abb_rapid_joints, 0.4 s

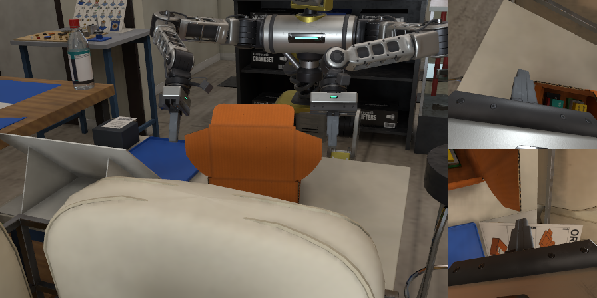R joints 106 45 -114 86 82 -49 -53, 623 -245 189, 56 9 -82, 81 13 57, 0. L joints 99 36 -101 100 -118 74 -101, 563 151 190, 56 9 -82, 16 -99 0, 0. Torso joints 325. Base. Camera 1684 283 640, -87 -32 -38, -33 94 -4
T_ROB_R: MoveAbsJ [106.0,44.9,-113.7,85.6,81.7,-49.1,-52.7], vmax, fine, tool0;
T_ROB_R: g_MoveTo 0.0;
T_ROB_L: MoveAbsJ [99.0,35.5,-101.0,100.2,-118.1,74.5,-100.6], vmax, fine, tool0;
T_ROB_L: g_MoveTo 0.0;
Set_torso [324.7];
Set_base [0.0,0.0,0.0];

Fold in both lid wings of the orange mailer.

T_ROB_R: MoveAbsJ [105.0,42.8,-113.0,82.7,82.5,-49.1,-53.5], vmax, fine, tool0;
T_ROB_L: MoveAbsJ [98.7,34.8,-100.9,98.3,-118.1,73.8,-101.5], vmax, fine, tool0;
